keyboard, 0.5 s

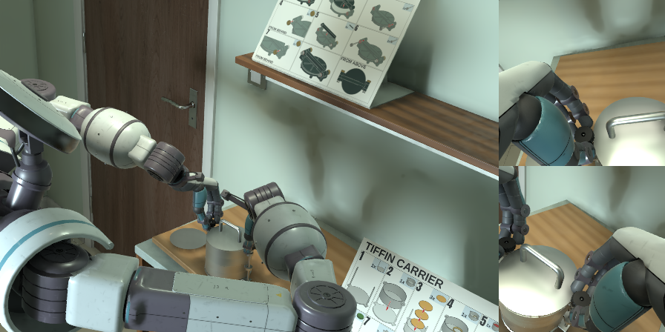R 76 1084 1611, -23 97 10, 44 1 90, 17, tips 21 40 153, 34 78 154, 9 77 154. L -39 1084 1719, 23 97 -12, -44 -1 -90, 16, tips 21 -37 153, 34 -75 154, 8 -72 154. Base. Camera 2075, 3 47 88, 100 -7 0

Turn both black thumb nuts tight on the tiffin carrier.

R> e18 x15 L> w1 e17 x15 thumb 0 -3 -1 index 0 1 0 middle 0 1 0
